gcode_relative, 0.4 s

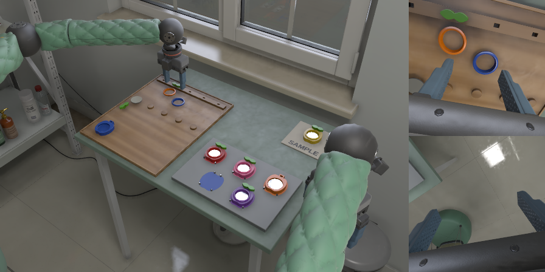R 774 -524 270, 0 0 -100, 0 -100 0, 110. L 910 319 87, 0 0 -100, 30 -95 0, 65. Camera 274 -820 995, 41 62 -67, 82 -57 -2

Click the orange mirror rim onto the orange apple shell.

T1 G91 G1 X-0.2 Y-0.2 Z0.1
T2 G91 G1 X0.1 Y41.6 Z-19.3
